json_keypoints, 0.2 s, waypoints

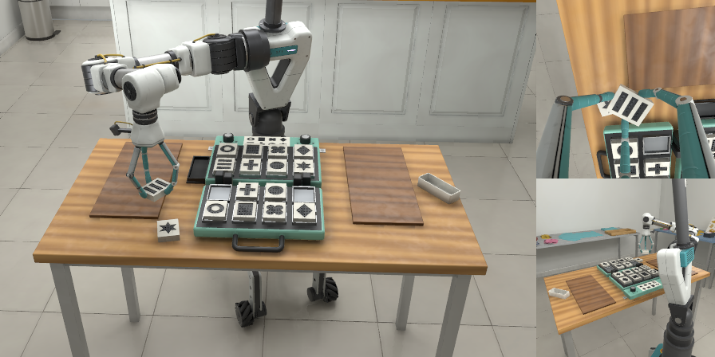R 515 -529 105, 0 -1 -100, -53 85 -1, 55, tips 0 -31 198, 32 16 199, -32 17 199. Base. Camera 1865 -729 976, -79 31 -53, 36 93 0
{"arm": {"points": [514.7, -527.7, 225.3, 534.8, -560.7, 105.7, 495.1, -496.9, 105.0], "thumb": [0.0, -30.7, 198.2], "index": [31.6, 16.2, 199.2], "middle": [-31.7, 16.7, 198.8]}, "base": [0.0, 0.0, 0.000]}

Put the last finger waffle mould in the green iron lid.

{"arm": {"points": [516.2, -468.7, 225.8, 537.1, -490.4, 105.8, 495.6, -446.6, 105.8], "thumb": [0.0, -21.8, 196.2], "index": [9.5, 8.1, 194.1], "middle": [-10.0, 8.5, 193.7]}}
